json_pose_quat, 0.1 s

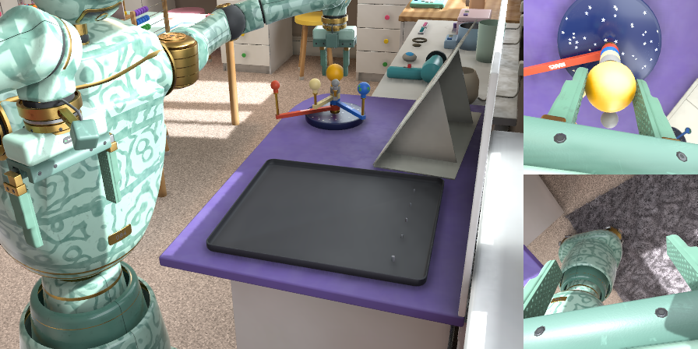R 451 -238 295, 0 0 -100, 0 -100 0, 110. L 218 788 142, 2 0 -100, 94 34 2, 47. Base. Camera 1030 -595 671, -55 69 -47, 80 60 -5
{"right": {"position": [0.451, -0.238, 0.295], "rotation": [0.000, 1.000, 0.000, -0.001], "gripper": 0.110}, "left": {"position": [0.218, 0.788, 0.142], "rotation": [0.008, 0.575, 0.818, 0.006], "gripper": 0.047}, "base": [0.000, 0.000, 0.000]}

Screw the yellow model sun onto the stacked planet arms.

{"right": {"position": [0.450, -0.238, 0.295], "rotation": [0.000, 1.000, 0.000, 0.000]}, "left": {"position": [0.217, 0.787, 0.140], "rotation": [0.008, 0.577, 0.817, 0.002], "gripper": 0.038}}
